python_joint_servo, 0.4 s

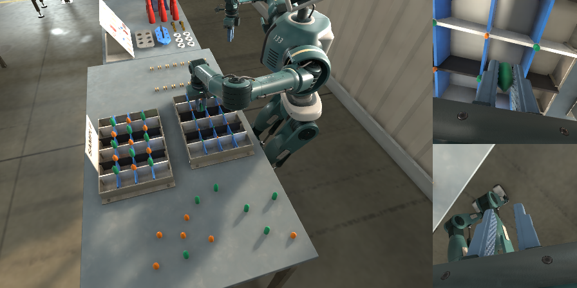R joints 117 97 -105 138 -83 101 64, 267 -358 171, 0 0 -100, -38 -93 0, 24. L joints 102 34 -111 106 -84 75 -6, 432 123 98, -1 1 -100, 97 25 0, 17. Torso joints 411. Base. Camera 398 1015 898, -3 -65 -76, -100 4 0
right.servo_j([2.045, 1.698, -1.833, 2.405, -1.451, 1.755, 1.114])
right.gripper.move(0.024)
left.servo_j([1.783, 0.590, -1.930, 1.851, -1.459, 1.302, -0.106])
left.gripper.move(0.017)
torso.move(0.411)
base.move(0.000, 0.000, 0.000)

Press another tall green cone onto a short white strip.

right.servo_j([2.047, 1.698, -1.831, 2.406, -1.449, 1.756, 1.115])
left.servo_j([1.727, 0.304, -1.875, 1.501, -1.394, 1.327, -0.166])
left.gripper.move(0.000)
